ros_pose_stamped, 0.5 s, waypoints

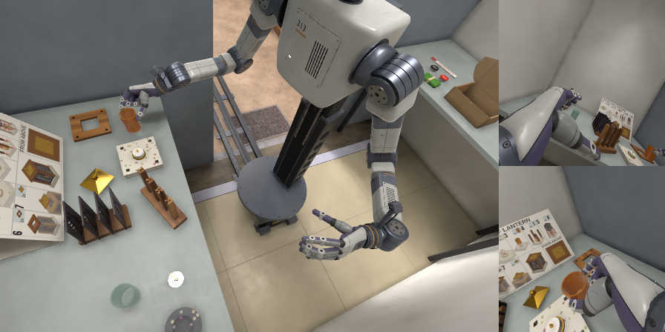R 584 -338 138, 72 35 -60, 44 -90 0, 33, tips 15 14 124, 15 78 125, 6 45 63, -10 42 57, -22 41 52. L 384 360 257, 43 -88 -19, -85 -34 -40, 96, tips 15 12 123, 21 -106 124, 4 -106 125, -13 -107 122, -28 -104 102. Base. Camera 689 373 855, -40 -35 -85, -79 60 12
right_pose: {position: {x: 0.5838, y: -0.3384, z: 0.1380}, orientation: {x: -0.871, y: -0.201, z: -0.438, w: 0.102}}
right_gripper: {position: 0.0328}
right_thumb: {thumb_x: 0.0148, thumb_y: 0.0135, thumb_z: 0.1243}
right_index: {index_x: 0.0151, index_y: 0.0781, index_z: 0.1253}
right_middle: {middle_x: 0.0064, middle_y: 0.0445, middle_z: 0.0630}
right_ring: {ring_x: -0.0101, ring_y: 0.0416, ring_z: 0.0569}
right_little: {little_x: -0.0216, little_y: 0.0412, little_z: 0.0515}
left_pose: {position: {x: 0.3842, y: 0.3596, z: 0.2565}, orientation: {x: 0.558, y: -0.534, z: 0.597, w: 0.217}}
left_gripper: {position: 0.0960}
left_thumb: {thumb_x: 0.0150, thumb_y: 0.0120, thumb_z: 0.1231}
left_index: {index_x: 0.0211, index_y: -0.1056, index_z: 0.1242}
left_middle: {middle_x: 0.0040, middle_y: -0.1062, middle_z: 0.1253}
left_ring: {ring_x: -0.0126, ring_y: -0.1069, ring_z: 0.1215}
left_little: {little_x: -0.0281, little_y: -0.1044, little_z: 0.1022}
base: {forward: 0.0000, left: 0.0000, turn_left: 0.000}

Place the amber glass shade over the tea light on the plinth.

right_pose: {position: {x: 0.6127, y: -0.2535, z: 0.1482}, orientation: {x: -0.853, y: -0.247, z: -0.442, w: 0.130}}
right_gripper: {position: 0.0174}
right_thumb: {thumb_x: 0.0160, thumb_y: 0.0292, thumb_z: 0.1224}
right_index: {index_x: 0.0165, index_y: 0.0634, index_z: 0.1233}
right_middle: {middle_x: 0.0065, middle_y: 0.0441, middle_z: 0.0635}
right_ring: {ring_x: -0.0104, ring_y: 0.0418, ring_z: 0.0567}
right_little: {little_x: -0.0214, little_y: 0.0417, little_z: 0.0510}
left_pose: {position: {x: 0.3841, y: 0.3599, z: 0.2565}, orientation: {x: 0.558, y: -0.534, z: 0.597, w: 0.217}}
base: {forward: 0.0000, left: -0.0002, turn_left: 0.000}
